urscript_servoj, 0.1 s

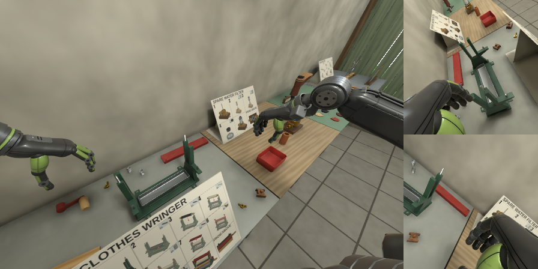R joints 107 84 -92 115 93 -66 8, 434 -340 335, 0 0 -100, 91 41 0, 35, tips 15 22 124, 21 72 125, 4 72 125, -13 73 122, -28 75 109. L joints 113 71 -101 108 114 -71 -19, 418 270 333, -14 6 -99, -54 83 13, 75, tips 15 -2 125, 21 -92 125, 4 -92 126, -13 -93 121, -27 -92 108. Torso joints 474. Base. Head -14 40. Camera 105 -21 671, 75 -19 -64, -25 -97 0
servoj([1.8595, 1.4662, -1.5994, 2.0116, 1.6247, -1.1498, 0.1426]) # right
rq_move(162) # right
set_thumb([0.015, 0.022, 0.124]) # right
set_index([0.021, 0.072, 0.125]) # right
set_middle([0.004, 0.072, 0.125]) # right
set_ring([-0.013, 0.073, 0.122]) # right
set_little([-0.028, 0.075, 0.109]) # right
servoj([1.9677, 1.2325, -1.7580, 1.8797, 1.9960, -1.2424, -0.3380]) # left
rq_move(56) # left
set_thumb([0.015, -0.002, 0.125]) # left
set_index([0.021, -0.092, 0.125]) # left
set_middle([0.004, -0.092, 0.126]) # left
set_ring([-0.013, -0.093, 0.121]) # left
set_little([-0.027, -0.092, 0.108]) # left
set_torso([0.474])
set_base([0.000, 0.000, 0.0000])
set_head([-0.2498, 0.6896])

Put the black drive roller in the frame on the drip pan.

set_middle([0.004, 0.071, 0.125]) # right
servoj([1.9375, 1.3115, -1.7406, 1.8879, 2.0621, -1.3256, -0.5637]) # left
rq_move(55) # left
set_little([-0.028, -0.094, 0.108]) # left
